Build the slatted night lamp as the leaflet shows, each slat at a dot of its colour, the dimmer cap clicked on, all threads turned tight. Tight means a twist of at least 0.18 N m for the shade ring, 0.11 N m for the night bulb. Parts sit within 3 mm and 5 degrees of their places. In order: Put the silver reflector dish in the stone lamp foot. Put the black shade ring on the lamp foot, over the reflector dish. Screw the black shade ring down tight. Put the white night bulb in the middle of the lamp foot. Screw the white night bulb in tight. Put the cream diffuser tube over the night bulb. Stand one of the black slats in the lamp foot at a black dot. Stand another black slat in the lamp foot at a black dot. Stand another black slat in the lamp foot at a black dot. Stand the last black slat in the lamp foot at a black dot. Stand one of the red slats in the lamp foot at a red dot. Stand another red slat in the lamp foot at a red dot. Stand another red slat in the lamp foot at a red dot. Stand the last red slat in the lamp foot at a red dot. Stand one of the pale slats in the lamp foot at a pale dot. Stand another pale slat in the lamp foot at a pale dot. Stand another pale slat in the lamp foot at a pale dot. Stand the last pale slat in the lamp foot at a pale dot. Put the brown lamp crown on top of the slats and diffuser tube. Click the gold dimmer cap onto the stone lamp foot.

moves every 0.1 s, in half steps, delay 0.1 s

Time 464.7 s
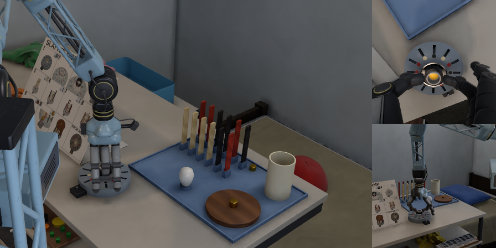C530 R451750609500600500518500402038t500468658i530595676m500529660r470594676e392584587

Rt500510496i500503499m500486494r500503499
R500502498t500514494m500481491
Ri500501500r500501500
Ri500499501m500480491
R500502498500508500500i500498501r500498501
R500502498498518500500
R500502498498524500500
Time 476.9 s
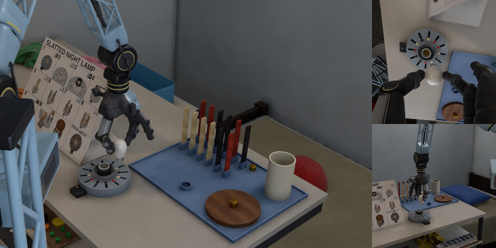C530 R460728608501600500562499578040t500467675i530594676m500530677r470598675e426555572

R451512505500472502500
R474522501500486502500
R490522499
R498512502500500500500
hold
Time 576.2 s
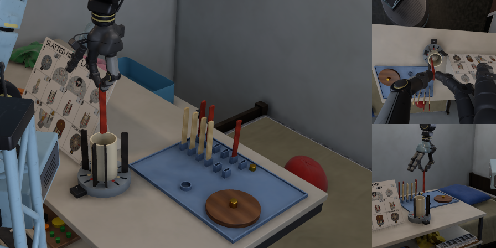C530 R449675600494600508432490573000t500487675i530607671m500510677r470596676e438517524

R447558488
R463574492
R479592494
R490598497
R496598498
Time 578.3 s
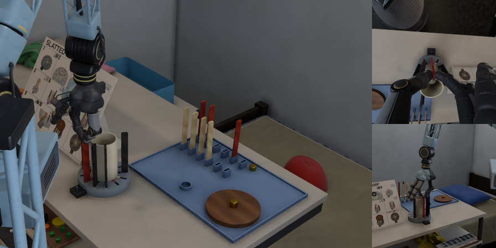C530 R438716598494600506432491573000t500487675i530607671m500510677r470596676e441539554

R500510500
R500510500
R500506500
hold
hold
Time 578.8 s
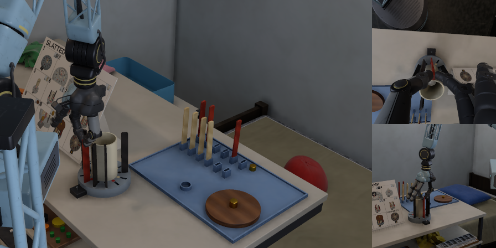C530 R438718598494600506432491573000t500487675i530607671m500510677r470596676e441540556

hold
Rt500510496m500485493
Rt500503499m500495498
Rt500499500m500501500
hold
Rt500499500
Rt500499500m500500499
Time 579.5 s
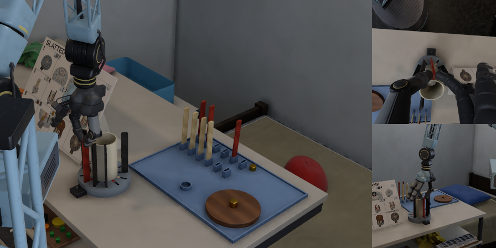C530 R438718598494600506432491573004t500485676i530607671m500512678r470596676e441540556

Rt500498500m500501500
Rt500498499m500502499
hold
Rt500499500i500506496m500502500r500510495
Ri500507495r500517490
R500494500t500499501i500513490r500517490
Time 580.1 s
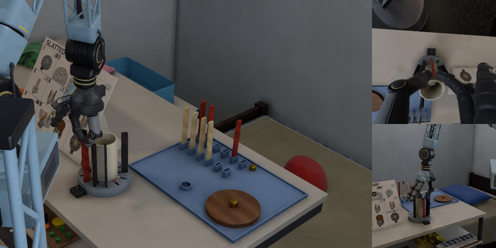C530 R438718598494600506432491573008t500483675i530609669m500514677r470600674e441540556

R500484500m500501501r500515490
R500470500i500509493r500514490
R500456500r500510491
R504438502i500505495r500507494
R512422505r500504496e482452446
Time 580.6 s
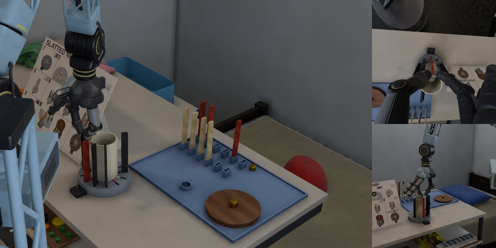C530 R438711598494600507432491573010t500482676i530621660m500516678r470621661e440536552

R524420517i500503497e488456446
R535428526e503468456
R551450536r500504496e519486474
R562468543r500503497
R573488550
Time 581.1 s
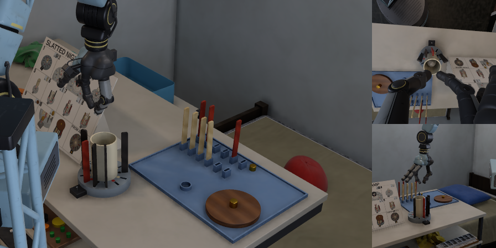C530 R448693604494600507432491573010t500482676i530625657m500516678r470621660e439526540

R584500559
R595510567502500502500r500503497
R601514569
R605514570r500503497
R603514571r500503497
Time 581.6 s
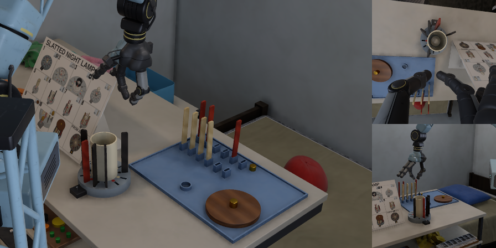C530 R472694621493600507432490573010t500482676i530625657m500516678r470619662e453535545

R603516571504500500500r500503497
R603516571r500506494
R605516570
R603518571r500507494
R601522571504500500500
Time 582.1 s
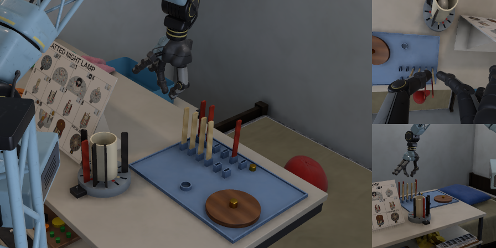C530 R500698640492599507432489573010t500482676i530625657m500516678r470619662e468552554

R601526569r500503497
R598532565r500503497
R588538564
R571544552r500503497
R554546538r500505496
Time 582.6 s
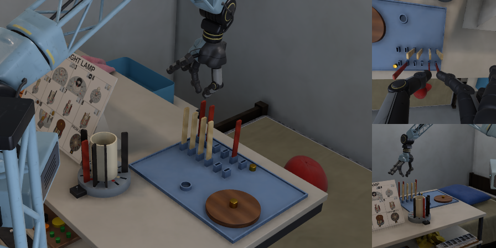C530 R525706657491599508432488573010t500482676i530625657m500516678r470621661e481578563

R532544523r500503497
R515538512r500505496
R504524504r500504496
hold
R498500500502500500500r500502498
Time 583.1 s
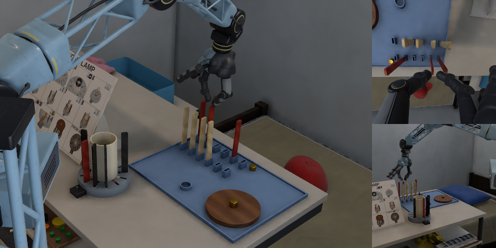C530 R531715662492599509432488573010t500482676i530625657m500516678r470624658e485594567

hold
R500502500t500498500m500502500
R500510500498502498500
R498522500
R498528502496502498500
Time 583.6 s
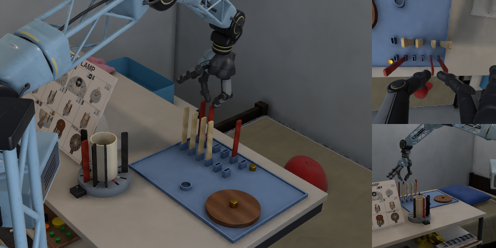C530 R531716662492599509433488573013t500481676i530625657m500517678r470625656e485594567

R500526500496502498500t500499500
R500516500
R498506500
hold
hold
Rt500502500m500498500
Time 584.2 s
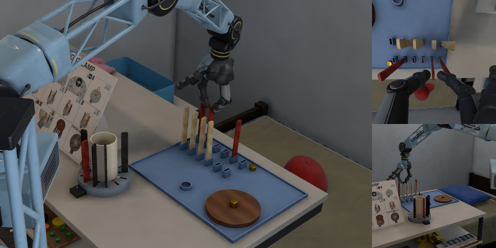C530 R531721662493600507433490574015t500480676i530625657m500518678r470625656e484598569

Rt500505500m500494500
hold
Rt500505500m500494500
Rt500505500m500494500
Rt500505500m500494500
Rt500503498i500499501m500494497r500499501
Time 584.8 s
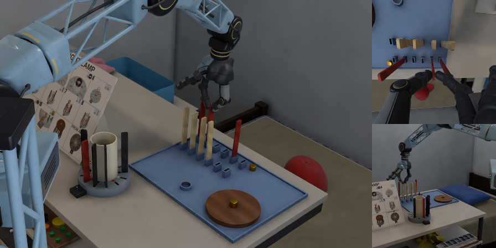C530 R531721662493600507433490574003t500485676i530625657m500511679r470625656e484598569

Rt500508496i500494505m500486493r500493506
Rt500513493i500493506m500479488
Ri500492506m500479489r500493506
Rt500514494i500492506m500478489r500492506
R496498504i500492506r500492506
R493498507i500492505r500492506
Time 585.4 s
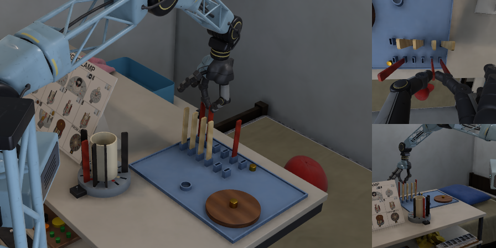C530 R531721662493600507433490574000t500486675i530616664m500510678r470617663e484598569

Ri500492505r500492505
R498498502i500492505r500492505
R500484500i500492505r500492505
R500466500i500492505r500492504
R500454500i500491504r500494503
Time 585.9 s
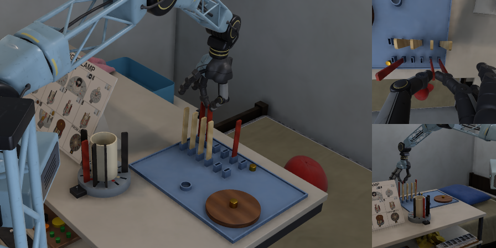C530 R530720663493600507433490574000t500486675i530604671m500510678r470605671e483598570

R500450500
R500442500i500495502r500496502
R498432498
R495420493500498500500
R489414489500496500500r500497501
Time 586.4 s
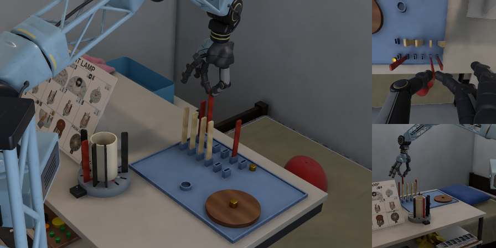C530 R530705663494600507433490574000t500486675i530595676m500510678r470597675e482588567

R484416484500494500500
R478422480498492500500
R474430475498488502500
R469438473500486502500
R462446464500480500500e477432469
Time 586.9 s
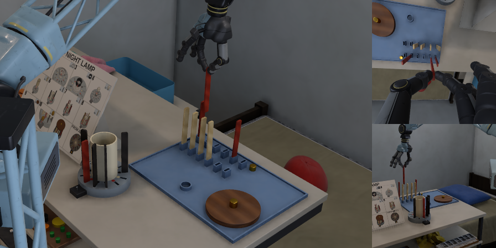C530 R525683657493600507428490568000t500486675i530595676m500510678r470594676e478567559

R455452455500474500500
R445462448498466502500
R442474441498460502500
R440486439500456502500
R438494439500452502500
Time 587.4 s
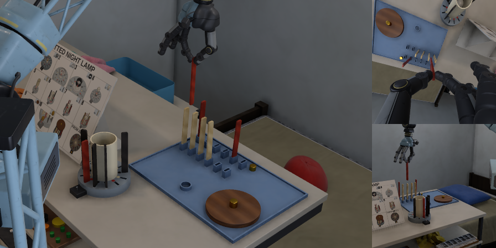C530 R513673646492600505413490548000t500486675i530595676m500510678r470594676e473552550

R432502436498446502500
R429510430498442502500
R421520425500438502500
R418526421500434500500
R416532419498434500500
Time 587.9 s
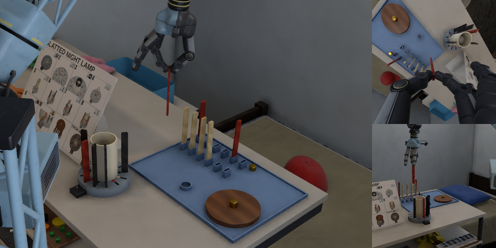C530 R494675628490600501400490499000t500486675i530594676m500510678r470594676e470539538

R418538421498436502500
R423544427498444502500
R433550432500454502500
R440556441500464502500
R449560450498472502500
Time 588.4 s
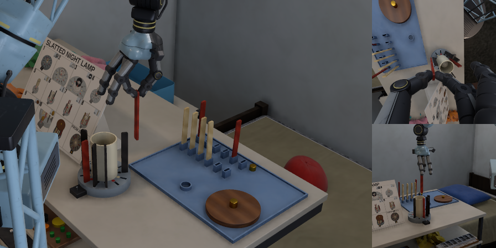C530 R473686608492600496416491447000t500486675i530594676m500510678r470594676e468534532

R458566459498480502500
R467572468500486500500
R476572477500492500500
R483570486500496500500
R495560493
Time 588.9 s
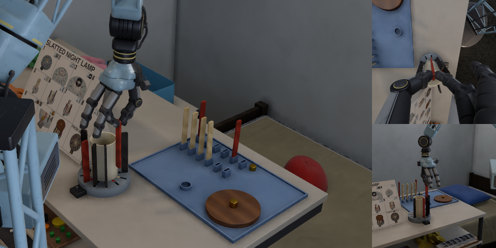C530 R463704597493600494426490433000t500486675i530594676m500510678r470594676e469539538

R498544498
R500524498
hold
hold
hold
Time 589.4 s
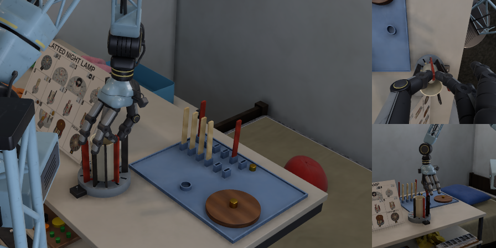C530 R462714596493600494427490433000t500486675i530594676m500510678r470594676e471545544

R500500502
R498502504
R498502504
R498504502
R500506500
R500508500
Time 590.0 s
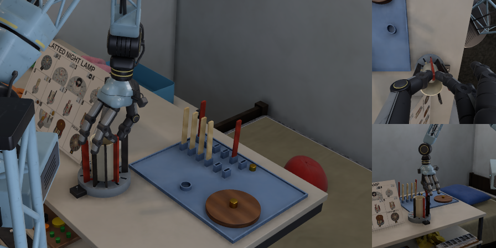C530 R462715597493600494427490433000t500486675i530594676m500510678r470594676e470546545

R500508500
R500510500
R500510500
R500510500
R500508500
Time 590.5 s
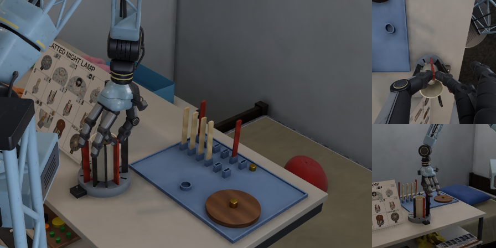C530 R462717597493600494427490433000t500486675i530594676m500510678r470594676e471547547

R500508498
R500508498
hold
hold
hold
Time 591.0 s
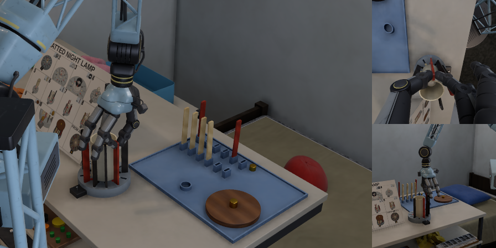C530 R462719597493600494427490433000t500486675i530594676m500510678r470594676e471548548

Rt500507497m500489495
Rt500499500m500499500
Rm500501500
Rt500499500
Rt500499500m500500499
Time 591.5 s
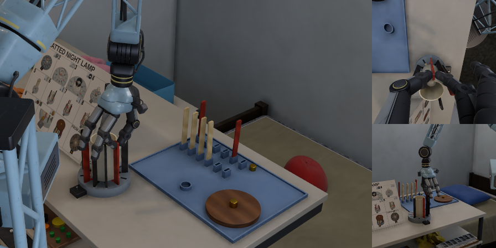C530 R462719597493600494427491433004t500485676i530594676m500512679r470594676e471548548

Rm500500499
Rt500497500m500502500
Rm500503500
Rm500502500
Ri500514493m500502500r500514493
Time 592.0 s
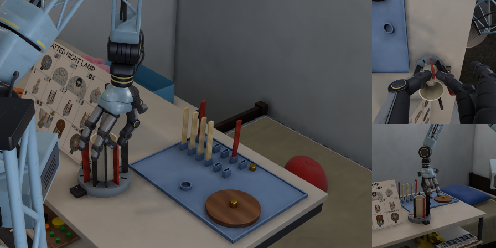C530 R462719597493600494427490433009t500482676i530594676m500514678r470594676e471548548

R500496500t500501500i500517491r500520489
R500488500t500501500i500517490r500520488
R500476500i500516489m500501500r500516489
R500464500t500499500i500514490r500512491
R507460507500502500500t500499500i500511491r500509493
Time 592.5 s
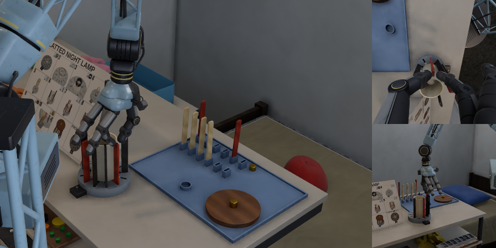C530 R462715597493600494427490433010t500483676i530616664m500515678r470618663e471547546

R516462520500506500500i500506495
R532470540500516500500r500502498e501496494
R552476560498528500500
R568484578498540500500
R579490589500552500500r500503497
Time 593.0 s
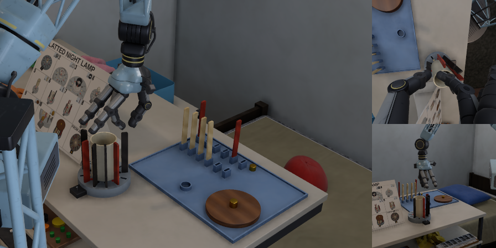C530 R470707607492600494417490445011t500482676i530625657m500516678r470622659e471544543

R584496595500562500500
R586498598500568500500
R584502597502572500500
R584504597502576500500
R586504598502576500500
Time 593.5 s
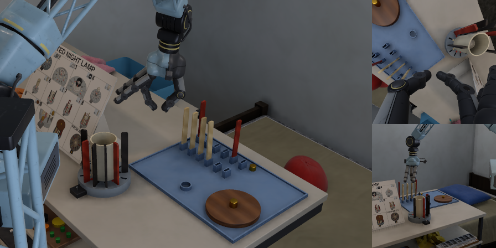C530 R493706632489599500401489502011t500482676i530625657m500516678r470622659e476556552

R586506598502572500500
R584510597502568498500
R582514595502562498500
R575518590502552498500
R566524577502538498500
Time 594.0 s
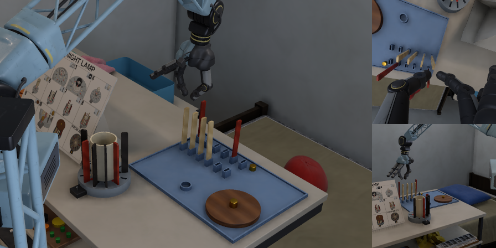C530 R515708658489599507421488560011t500482676i530624657m500516678r470622659e478577564

R548530555502526498500
R529534533502514498500
R512528515
R505514507
R502502500502500498500
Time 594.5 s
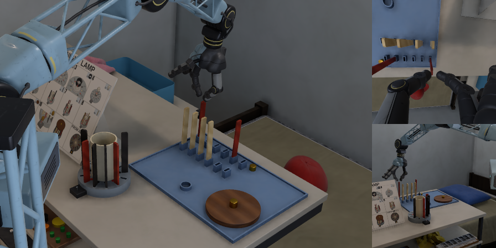C530 R524715669491599509432487573011t500482676i530624657m500516678r470622659e480597572

hold
hold
R498512500498502498500t500498500m500502500
R498524500496502496500
R498530500496502496500m500502500
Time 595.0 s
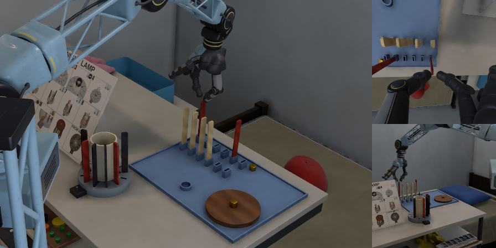C530 R524716669492599509433488573012t500481676i530624657m500516678r470622659e479597572

R500526500498504498500
R500514500498502498500
hold
hold
R500500498
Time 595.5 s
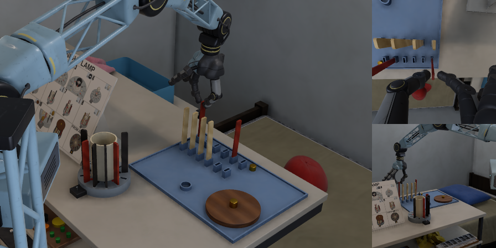C530 R524721669494600507434491574015t500480676i530624657m500518678r470622659e478601574

hold
hold
Rt500503500m500496500r500502498
Rt500505500m500495500
Rm500495500
Rt500505500m500495500r500503497
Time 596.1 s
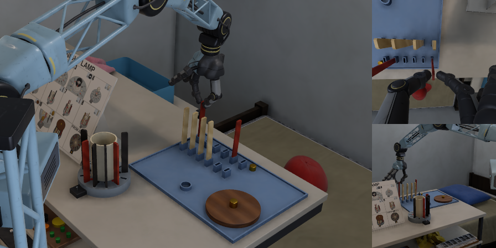C530 R525721669494600507434491574009t500482676i530624657m500514678r470621660e478601574

Rt500505500m500495500
Rt500505500m500495500
Rt500502499m500495498r500503497
Rt500507496i500496504m500487493r500500499
Rt500512494i500493506m500479489r500497503
Rt500513494i500493506m500479489r500494505
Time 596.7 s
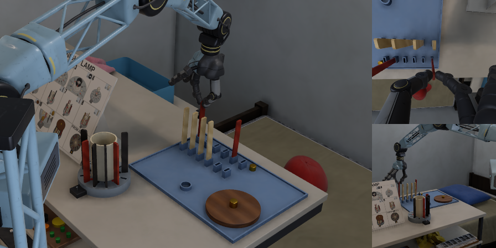C530 R524721669494600507434491574002t500486676i530624658m500511678r470620661e478601574

R498498502t500513494i500492506m500479490r500494505
R495498506i500492506r500493505
R495500506i500492506r500494504
Ri500492505r500496503
R500490500i500492505r500495503
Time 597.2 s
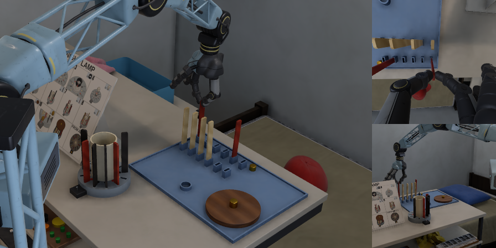C530 R524721670494600507434491574000t500487675i530612667m500510678r470610669e477601574

R500474500
R500458500i500493504r500498501
R500452500i500494503r500497501
R496444498500502500500i500495503r500496502
R490440495500504500500i500496502
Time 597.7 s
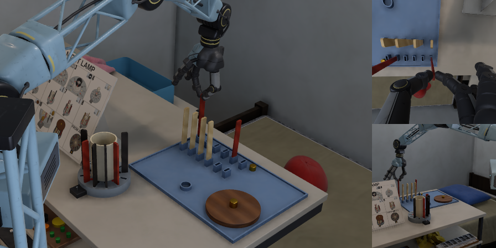C530 R524713670495600507434491574000t500487675i530602673m500510678r470605671e477596573

R477438488500510500500i500496502r500495503
R460446478500520500500i500498501
R441460466500534500500i500498501
R424474458500548500500
R411488450498562500500
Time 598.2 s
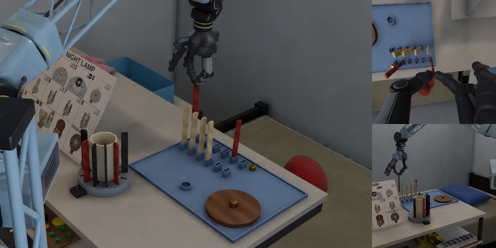C530 R516700665496600508446491584000t500487675i530598676m500510678r470599675e471577569

R403500445498576500500e408418496
R399506443500584500500e397430501
R403508445500586500500e393442503
R407506448498584500500e393456505
R411508450498584500500e393466507
